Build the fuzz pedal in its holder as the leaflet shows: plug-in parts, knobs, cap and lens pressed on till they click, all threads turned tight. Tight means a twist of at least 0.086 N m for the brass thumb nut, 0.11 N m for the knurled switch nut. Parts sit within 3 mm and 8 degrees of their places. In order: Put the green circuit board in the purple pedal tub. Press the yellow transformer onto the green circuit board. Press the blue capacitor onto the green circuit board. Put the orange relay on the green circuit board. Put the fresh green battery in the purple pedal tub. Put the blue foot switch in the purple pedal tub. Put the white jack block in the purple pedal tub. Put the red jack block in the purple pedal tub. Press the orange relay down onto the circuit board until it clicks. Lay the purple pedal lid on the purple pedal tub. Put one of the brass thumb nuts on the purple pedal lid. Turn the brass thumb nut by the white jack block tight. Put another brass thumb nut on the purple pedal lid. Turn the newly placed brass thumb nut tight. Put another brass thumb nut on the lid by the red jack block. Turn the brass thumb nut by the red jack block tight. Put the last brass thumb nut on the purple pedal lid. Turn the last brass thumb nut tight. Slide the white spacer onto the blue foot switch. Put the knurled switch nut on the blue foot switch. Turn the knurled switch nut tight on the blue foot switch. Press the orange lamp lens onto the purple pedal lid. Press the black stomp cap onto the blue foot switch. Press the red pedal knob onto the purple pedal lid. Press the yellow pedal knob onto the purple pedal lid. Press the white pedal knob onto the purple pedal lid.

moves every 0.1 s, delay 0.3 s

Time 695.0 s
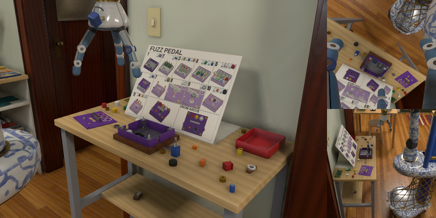C520 R470538428500600500421500562142t500418647i571541647m429541647e390464415

hold
B502496500
B506487500
B512475500
B517464500
B522455500
B525449500
B526446500
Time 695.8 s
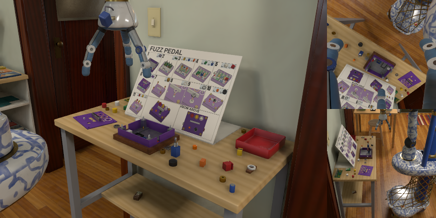C520 R478538426501600500421500562142t500418647i571541647m429541647e396464414

B526445500
B525448500
B522455500
B518464500
B513474500
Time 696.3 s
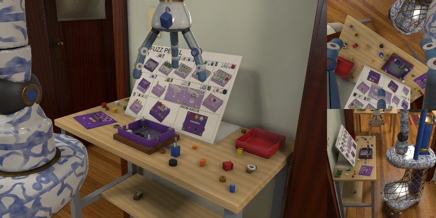C520 R512538418500600500421500562142t500418647i571541647m429541647e431464406

B506487500
hold
hold
hold
hold
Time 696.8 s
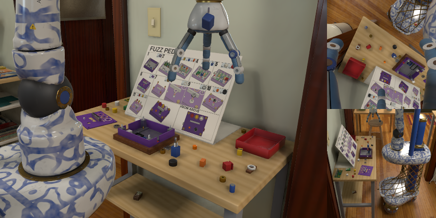C520 R524539416500600500421500562142t500418647i571541647m429541647e444464403

hold
hold
R500500502
R499501511500501500500
R497502525500503500500
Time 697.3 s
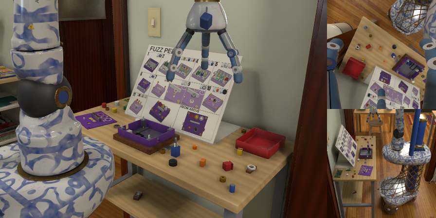C520 R524538416500600500421500562142t500418647i571541647m429541647e444464403

R494503540499505499500
R489504553499507499500
R482505565500509499500
R472507574500510499500
R460509578501510499500
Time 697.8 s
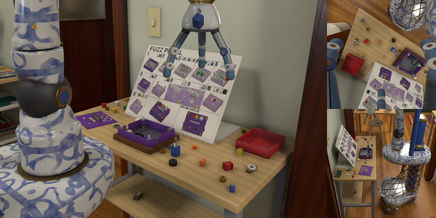C520 R521540432501600499426502567142t500418647i571541647m429541647e444464406

R448510579501511499500
R437510576502512499500
R427511569502512500500
R420512558502512501500
R418512547502512502500
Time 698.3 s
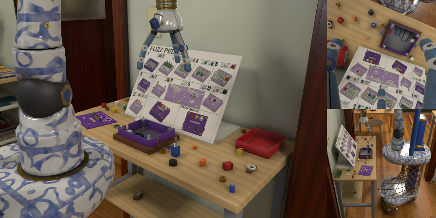C520 R500544469503600498439504579142t500418647i571541647m429541647e443465412

R420511535502511502500
R426510524502509502500
R435508514502507502500
R448506508501506502500e498500501
R463504504501505502500
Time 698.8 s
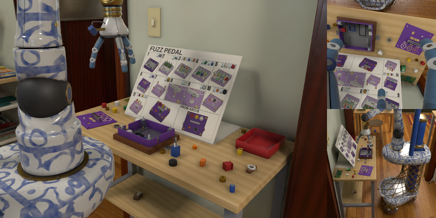C520 R457551495502600499458502591142t500418647i571541647m429541647e438465419

R480502501
hold
R499500500
hold
hold
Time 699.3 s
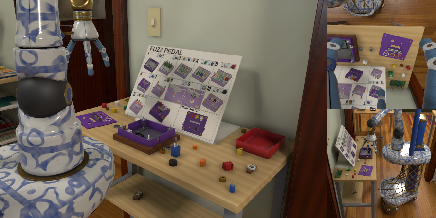C520 R436553498501600500466500594142t500418647i571541647m429541647e436465420

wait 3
R501499499
hold
R501500500
hold
hold
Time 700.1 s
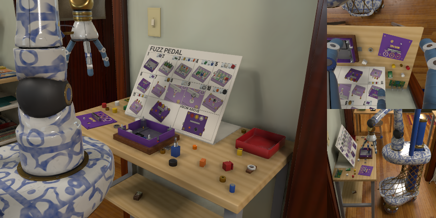C520 R436553498500600500466500594142t500418647i571541647m429541647e436465419

R500498501500501500500t500505500i495497500m505497500
R501497503500502500500t500511500i491495500m509495500
R502497506500502500500t500511500i490494500m510494500
R502498508501503500500t500509500i491495500m509495500
R502500509501504500500t500507500i491495500m509495500
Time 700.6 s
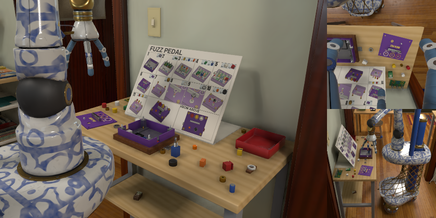C520 R436553498500600500467500594140t500422647i567539647m433539647e436465420

R503501511501504500500t500505500i491495500m509495500
R504501514501505500500t500505500i491495500m509495500
R505501515501506500500t500506500i491495500m509495500
R505502518502507500500t500508500i491495500m509495500
R506504520502508500500t500508500i490494500m510494500
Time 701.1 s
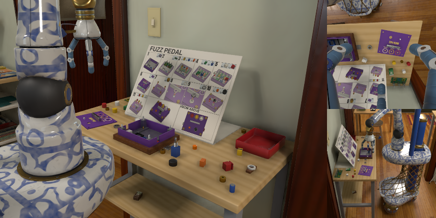C520 R437552502500600501472499596110t500435647i554531647m446531647e437466423

R506505522502509500500t500508500i490494500m510494500
R506505523503509499500t500508500i490494500m510494500
R506505522503509499500t500508500i489494500m511494500
R507505522503509500500t500509500i489494500m511494500
R507506522502508501500t500512499i489493499m511493499
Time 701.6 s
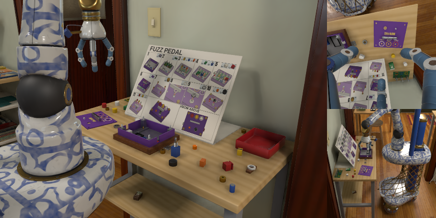C520 R440554514500600504488496599078t500447647i538522647m462522647e437469434

R507506522502508500500t500512499i489493499m511493499
R506506522503509500500t500512500i489494500m511494500
R506506522503509500500t500512500i491495500m509495500
R507507521503509500500t500512500i495498500m505498500
R507508522503509501500t500512500i497498500m503498500
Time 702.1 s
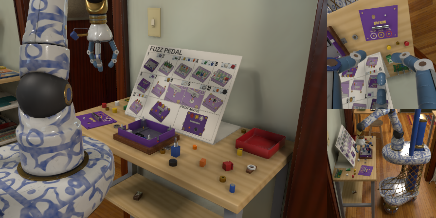C520 R444557526501600507504493600042t500464646i522512646m478512647e438474444

R507507522503509501500t500502499i495497498m505497498
R507507521502508500500t500509496i485491492m515491492
R507508521502508500500t500504500i501500500m499500500
R507508521503509501500t500506499i495497498m505497498
R508508521503509501500t500497502i507504504m493504504
